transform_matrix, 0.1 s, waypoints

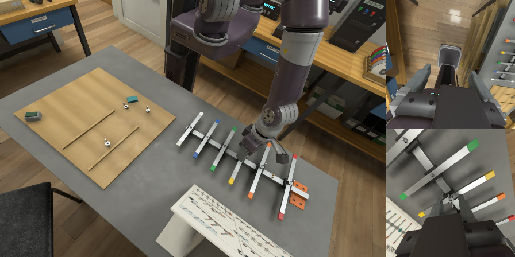R 389 -413 59, 1 0 -100, 33 94 1, 38. L 350 25 321, 0 0 -100, 0 -100 0, 94. Base. Camera 323 -799 593, -20 54 -81, 82 55 16
right matrix: -0.943 0.332 0.009 0.389 0.332 0.943 0.003 -0.413 -0.007 0.006 -1.000 0.059; gripper: 0.038
left matrix: 1.000 0.000 0.000 0.350 0.000 -1.000 0.002 0.025 0.000 -0.002 -1.000 0.321; gripper: 0.094
base: 0.000 0.000 0.000

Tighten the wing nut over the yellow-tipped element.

right matrix: -0.966 -0.259 0.011 0.389 -0.259 0.966 0.003 -0.413 -0.011 0.000 -1.000 0.059
left matrix: 1.000 0.000 0.001 0.350 0.000 -1.000 0.001 0.025 0.001 -0.001 -1.000 0.321
base: 0.001 0.000 0.000
